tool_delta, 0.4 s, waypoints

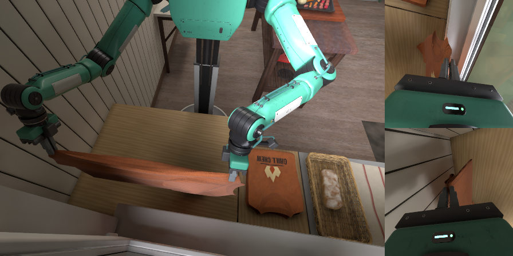R -502 604 271, -5 92 -39, 14 39 91, 6. L 121 604 176, -6 92 -39, -14 -40 -91, 4. Base. Camera 1871, -1 86 51, 100 1 0

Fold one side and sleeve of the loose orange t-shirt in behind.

R492466471508501500498 L509534471491499500499
